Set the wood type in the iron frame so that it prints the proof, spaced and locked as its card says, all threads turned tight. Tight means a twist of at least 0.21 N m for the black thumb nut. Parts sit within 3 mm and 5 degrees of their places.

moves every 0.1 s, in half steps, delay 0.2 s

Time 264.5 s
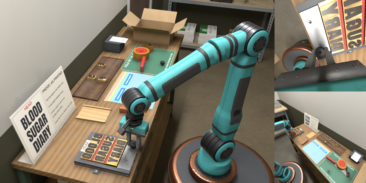C535 R498726477499600500410499543029

hold
hold
R502496501500500500510
R502496501500500500509
hold
R502498501
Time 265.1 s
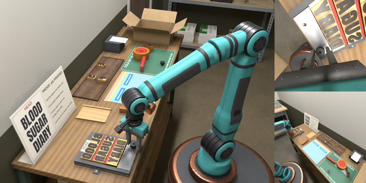C535 R498726477500600500415500553039

R502498501500490500500
R502498501500452500500
R502498501500408500500
R502498501500376500500
R502498501500364500500
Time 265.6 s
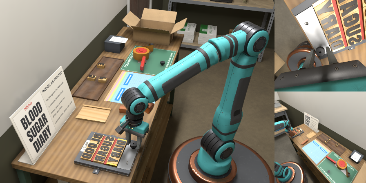C535 R498726477500600500408500540038

R502498501500362500500
R502498501500362500500
R502498501500362500500
R502498501500362500500
R502498501499364502500
